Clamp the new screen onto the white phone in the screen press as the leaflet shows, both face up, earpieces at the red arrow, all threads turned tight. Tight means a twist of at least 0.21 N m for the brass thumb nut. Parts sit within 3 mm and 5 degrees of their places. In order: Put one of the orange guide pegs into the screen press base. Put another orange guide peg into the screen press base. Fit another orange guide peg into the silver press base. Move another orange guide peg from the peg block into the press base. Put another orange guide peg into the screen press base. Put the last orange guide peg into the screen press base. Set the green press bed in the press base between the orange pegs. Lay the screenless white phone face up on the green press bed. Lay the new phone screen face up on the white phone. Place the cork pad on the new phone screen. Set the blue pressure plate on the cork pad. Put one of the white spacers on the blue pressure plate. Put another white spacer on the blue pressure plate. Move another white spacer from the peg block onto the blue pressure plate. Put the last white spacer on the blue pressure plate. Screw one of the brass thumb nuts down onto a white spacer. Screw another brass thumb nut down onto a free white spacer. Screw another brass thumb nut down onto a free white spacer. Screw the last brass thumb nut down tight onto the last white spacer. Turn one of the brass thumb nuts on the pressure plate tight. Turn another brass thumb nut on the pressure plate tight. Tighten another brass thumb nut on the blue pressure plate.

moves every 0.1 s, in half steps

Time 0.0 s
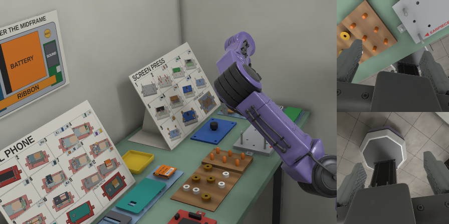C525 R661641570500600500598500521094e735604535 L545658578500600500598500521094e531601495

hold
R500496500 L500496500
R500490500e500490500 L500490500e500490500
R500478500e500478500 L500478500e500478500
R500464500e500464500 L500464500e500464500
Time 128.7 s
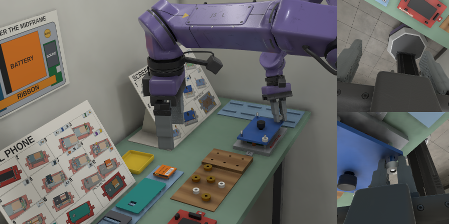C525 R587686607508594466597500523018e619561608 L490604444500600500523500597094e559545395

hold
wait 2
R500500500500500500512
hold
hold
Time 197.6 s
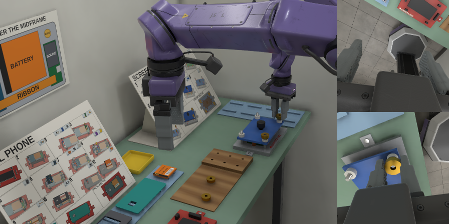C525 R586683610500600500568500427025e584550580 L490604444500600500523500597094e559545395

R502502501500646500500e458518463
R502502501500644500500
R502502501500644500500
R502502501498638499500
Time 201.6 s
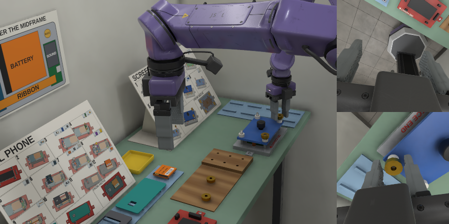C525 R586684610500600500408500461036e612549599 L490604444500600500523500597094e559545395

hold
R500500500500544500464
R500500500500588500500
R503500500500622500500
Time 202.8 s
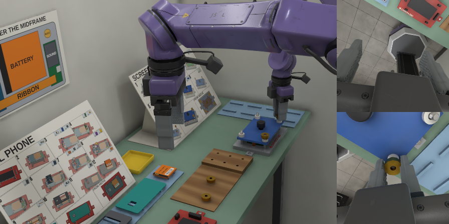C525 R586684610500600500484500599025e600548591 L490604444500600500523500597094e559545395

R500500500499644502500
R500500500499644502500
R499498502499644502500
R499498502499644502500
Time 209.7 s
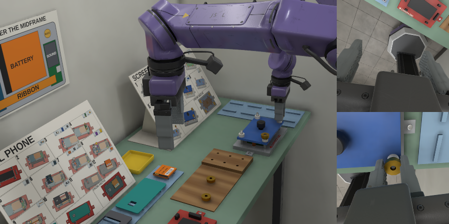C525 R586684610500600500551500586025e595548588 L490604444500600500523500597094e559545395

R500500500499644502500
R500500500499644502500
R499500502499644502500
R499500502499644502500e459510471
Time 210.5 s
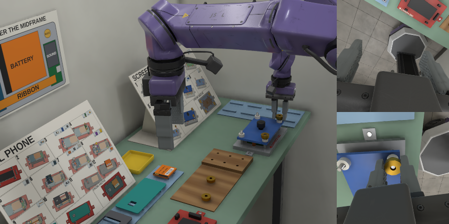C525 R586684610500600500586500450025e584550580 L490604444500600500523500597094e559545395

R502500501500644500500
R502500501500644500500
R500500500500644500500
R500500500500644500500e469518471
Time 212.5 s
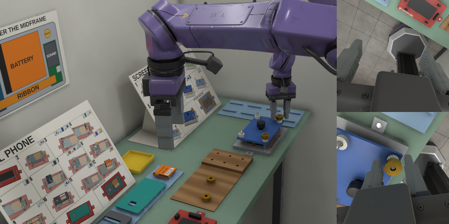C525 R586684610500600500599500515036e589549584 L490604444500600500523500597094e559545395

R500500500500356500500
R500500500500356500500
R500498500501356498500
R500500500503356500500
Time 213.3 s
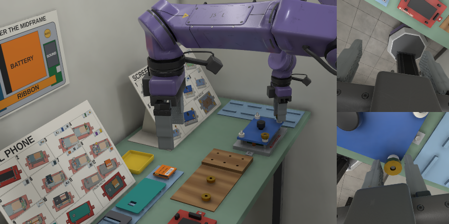C525 R586684610500600499485501599036e599548591 L490604444500600500523500597094e559545395

R500500500501356498500
R500498500502356501500e522500514
R500498500502356501500
R503500500500356500500
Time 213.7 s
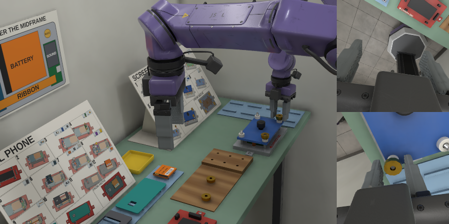C525 R586684610500600500419500559036e603548593 L490604444500600500523500597094e559545395

R502500501501356498500
R500500500500356500500
R500500500500364500500
R500500500502400501500
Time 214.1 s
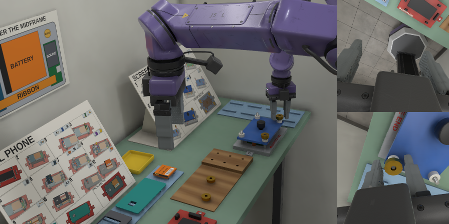C525 R586684610500600499401500485036e608549597 L490604444500600500523500597094e559545395

hold
R500500500502476501500
R500500500500492500500
hold
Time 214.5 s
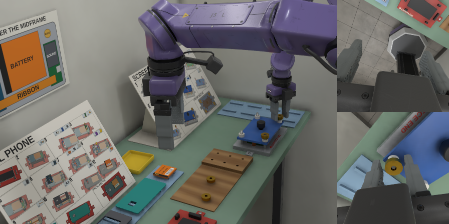C525 R586684610500600500408499461036e610549598 L490604444500600500523500597094e559545395

hold
hold
R500500500500544500464
R500500500500588500500
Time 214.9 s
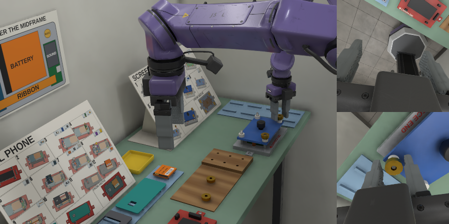C525 R586684610499600500407499464027e610549598 L490604444500600500523500597094e559545395

R500500500500624500500
R501500498500638500500
R501500498500642500500
R500500500498644499500
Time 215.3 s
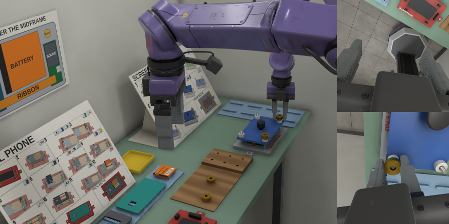C525 R586684610500600500405500533025e604548595 L490604444500600500523500597094e559545395

R500500500498644499500
R500500500499644502500
R500500500500644500500
R500500500499644502500
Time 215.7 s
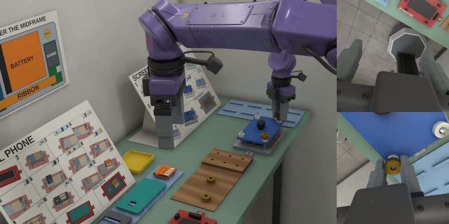C525 R586684610500600500456500590025e600548592 L490604444500600500523500597094e559545395

R500500500499644502500
R500500500499644502500
R500500500499644502500
R500500500497644500500
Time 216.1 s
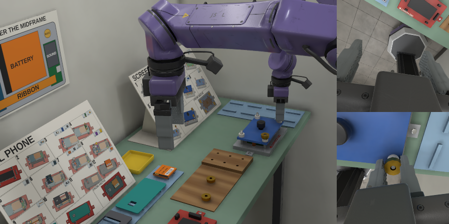C525 R586684610500600500532500595025e596548589 L490604444500600500523500597094e559545395

R499500502497644500500e468504476
R499500502497644500500
R499500502499644502500
R499500502500644500500
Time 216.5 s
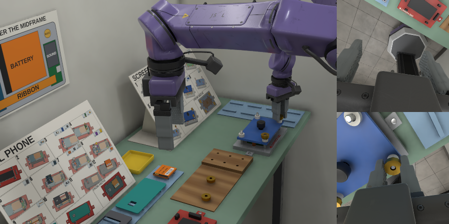C525 R586684610500600499590500544025e591549585 L490604444500600500523500597094e559546395

R499500502500644500500
R499500502500644500500
R500500503500644500500
R500500503500644500500
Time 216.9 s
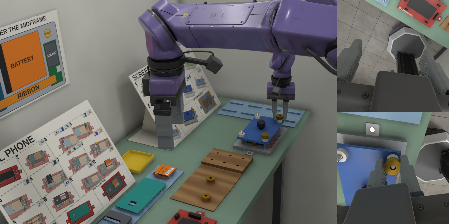C525 R586684610500600500595500468025e585550581 L490604444500600500523500597094e559546395

R502500501500644500500
R502500501500644500500e460516467
R502500501500644500500
R502500501500644500500
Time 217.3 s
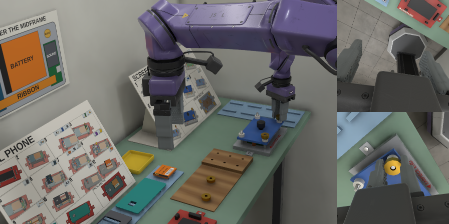C525 R586684610500600500544500410025e580553576 L490604444500600500523500597094e559545395

R502500501500644500500
R500500500500638500500e476516476
R500500500500602500500
R500500500500560500500
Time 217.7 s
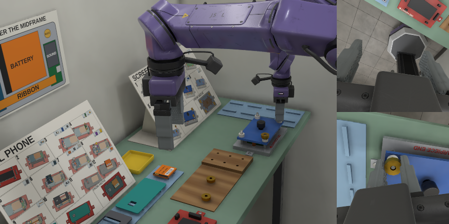C525 R586684610500600500473500404025e576555573 L490604444500600500523500597094e559545395

hold
hold
hold
hold
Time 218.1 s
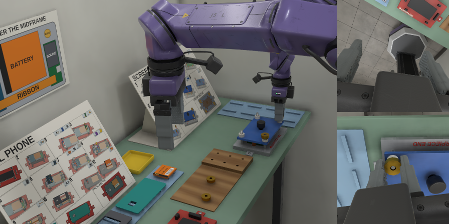C525 R586684610500600500462500407025e575555572 L490604444500600500523500597094e559545395

R501500498500500500513
hold
hold
R500500500
R500496500
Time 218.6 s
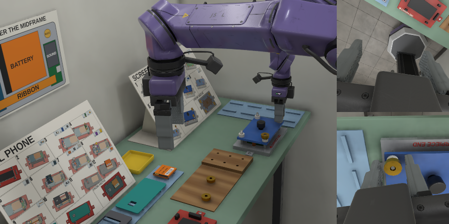C525 R586684610500600500462500407038e575555572 L490604444500600500523500597094e559545395

R500478500
R497458498500496500500
R488448486500480500500
R476450472500458500500
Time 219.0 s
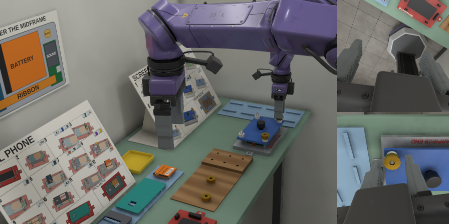C525 R586680609500600500465500406038e576552568 L490604444500600500523500597094e559545395

R464466452500426500500e505472441
R452482438500398500500e504478442
R444494429498380499500
R439498422498370499500
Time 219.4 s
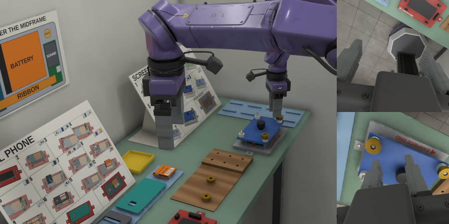C525 R579676601500600500511500401038e577548559 L490604444500600500523500597094e559545395

R436498420500368500500
R435498417500366500500
R435500417500366500500
R435500417500366500500e503492457
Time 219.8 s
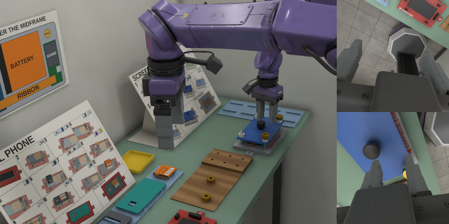C525 R569675588500600500574500433038e578545552 L490604444500600500523500597094e559545395

R434500416500366500500
R434500416500366500500
R434500416500366500500
R434500419500366500500
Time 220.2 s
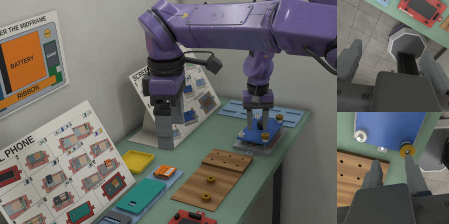C525 R558675575500600501600500500038e578545545 L490604444500600500523500597094e559545395

R435500417498366499500
R435500417498368499500
R435500417498368499500
R435498417499368502500
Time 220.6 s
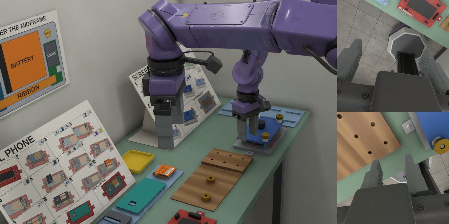C525 R548675563501600501575499567038e578545540 L490604444500600500523500597094e559545395

R435498417499366502500
R434498419499366502500
R434500419500366500500
R432500417500368500500
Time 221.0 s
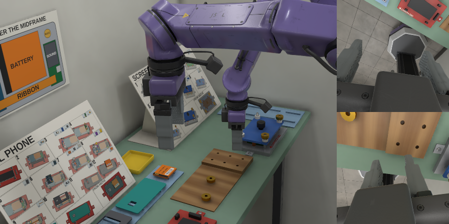C525 R538675550500600500511500599038e576547539 L490604444500600500523500597094e559545395

R434500416500368500500
R434500416500366500500
R435498417500366500500
R435500417500366500500
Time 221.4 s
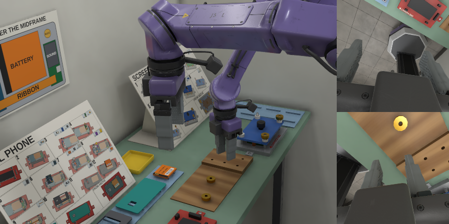C525 R527675537501600500442500581038e573550538 L490604444500600500523500597094e559545395

R435500417499368502500
R436500420499368502500
R441500426499368502500
R447506434500372500500
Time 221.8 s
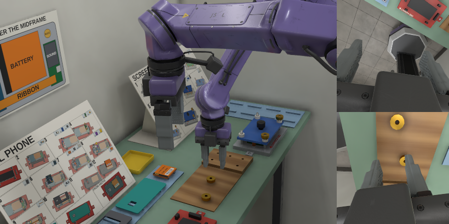C525 R517675524500600500402500522038e568556540 L490604444500600500523500597094e559545395

R456532446500402500500
R466562459499438502500
R478576473
R488574486e472564501
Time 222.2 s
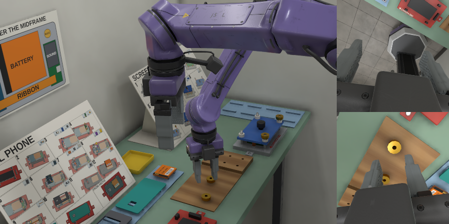C525 R511683517501600500402501478038e563566541 L490604444500600500523500597094e559545395

R496552495e482544504
Re489524507
hold
hold
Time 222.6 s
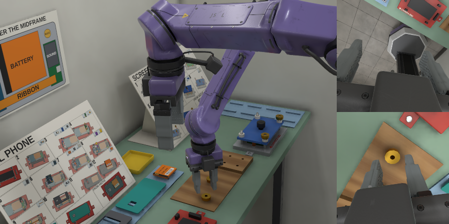C525 R510689516500600500403500477038e561572542 L490603444500600500523500597094e559545395

hold
hold
R500512500
R502524501
R503530500
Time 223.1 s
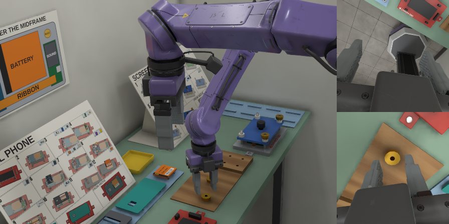C525 R510691516500600499403500477038e560574541 L490604444500600500523500597094e559545395

R503530500
R500528500
R500526500
R500522500
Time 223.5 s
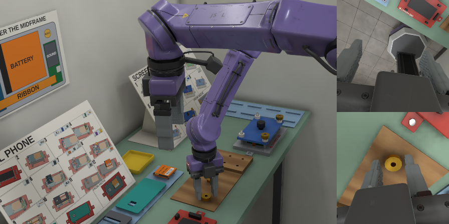C525 R511695516500600500403500477038e559576541 L490604444500600500523500597094e559545395

R500514500
R500508500
hold
hold
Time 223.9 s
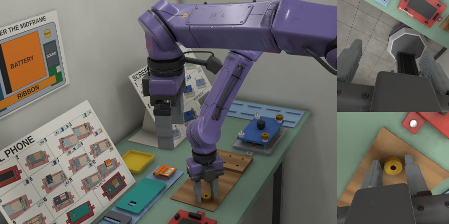C525 R511697516500600499403500477038e559578541 L490604444500600500523500597094e559545395

R500500500502500501462
hold
hold
hold
hold
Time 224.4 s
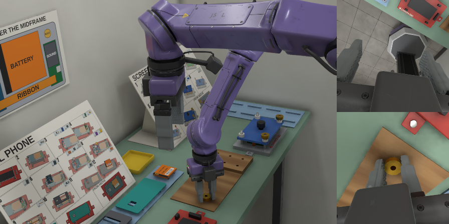C525 R511697516499600500403500477027e559578540 L490604444500600500523500597094e559545395

hold
R500478500
R502452501
R503414502
R507388508
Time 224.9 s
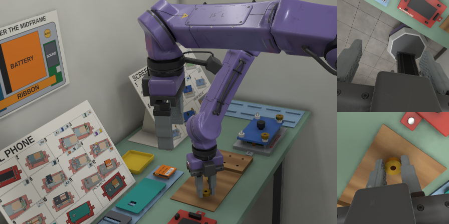C525 R511691516499600500403499477027e560573541 L490604444500600500523500597094e559545395

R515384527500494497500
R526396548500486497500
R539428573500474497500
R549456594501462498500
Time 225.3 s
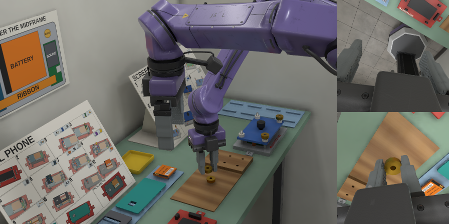C525 R514675522500600500404500472027e566559548 L490604444500600500523500597094e559545395

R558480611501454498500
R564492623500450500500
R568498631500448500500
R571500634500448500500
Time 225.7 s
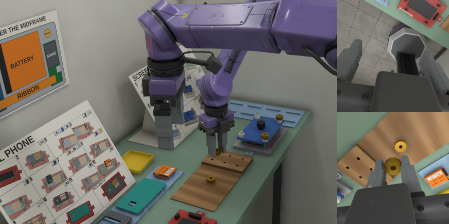C525 R523672540499600500414499448027e573553563 L490604444500600500523500597094e559545395

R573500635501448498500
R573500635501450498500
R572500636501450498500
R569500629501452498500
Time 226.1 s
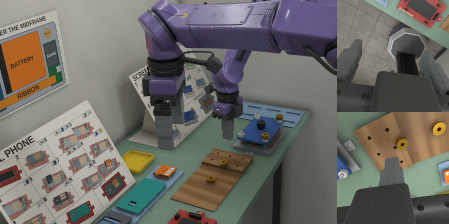C525 R534672561500600500432500427000e583551580 L490604444500600500523500597094e559545395

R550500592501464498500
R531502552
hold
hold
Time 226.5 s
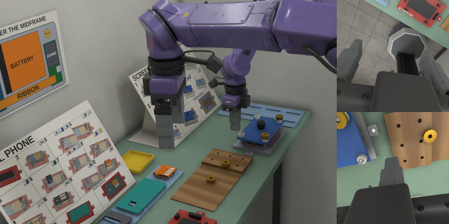C525 R541672573500600500444500417000e591552589 L490603444500600500523500597094e559545395

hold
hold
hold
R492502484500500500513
